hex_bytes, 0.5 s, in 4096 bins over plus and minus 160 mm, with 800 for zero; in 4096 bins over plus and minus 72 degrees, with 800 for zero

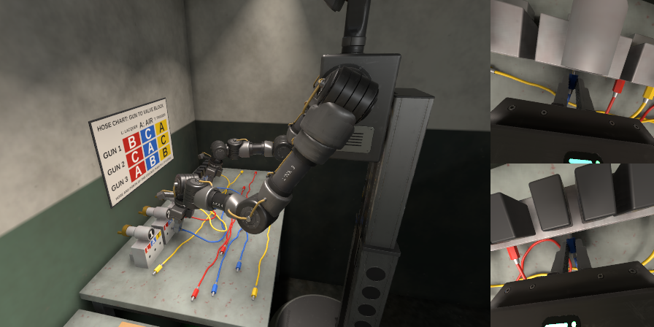R -197 616 1164, -31 95 7, 22 0 98, 15. L -273 616 818, -30 95 7, 22 0 98, 15. Base. Camera 1512, -1 39 92, 100 2 0

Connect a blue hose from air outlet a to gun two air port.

8F98008577FF7F87FBFF28F67FE851800800800FF47FC800800
